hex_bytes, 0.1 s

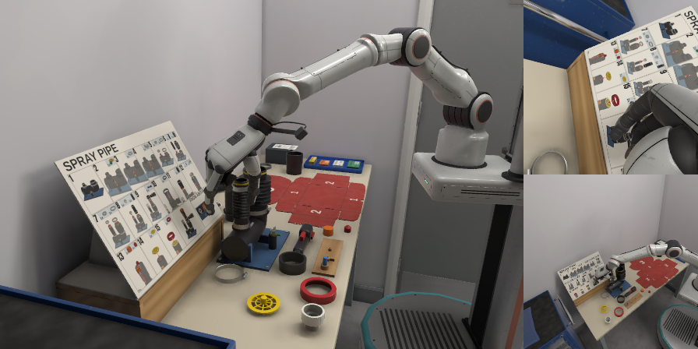R -72 391 939, -7 99 15, -84 2 -53, 61, tips 21 10 177, 21 121 178, 9 62 105, -14 57 94, -30 55 85. Base. Camera 586, 0 32 95, 100 -1 0

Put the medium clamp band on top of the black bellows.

86F8199318247A18A38E78017DD8018008097F3800800800800800800800800800800800800
